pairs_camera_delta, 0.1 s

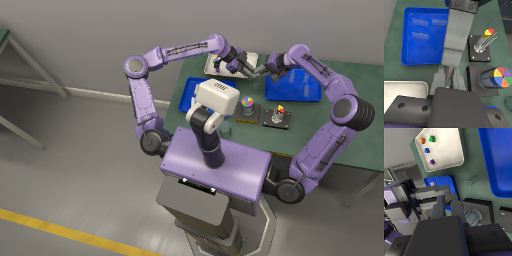R 283 -234 1318, -52 12 84, 76 50 40, 15. L 258 -231 1347, 76 50 40, -38 86 -36, 16. Base. Camera 1257, -17 -44 -88

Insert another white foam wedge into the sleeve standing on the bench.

R: position x=+0 y=+0 z=+0 grip=-4 | L: position x=+0 y=+0 z=+0 rotation rx=+0.0 ry=+0.0 rz=+0.1 grip=-4 | base forward=+0 left=+0 turn_left=+0.0
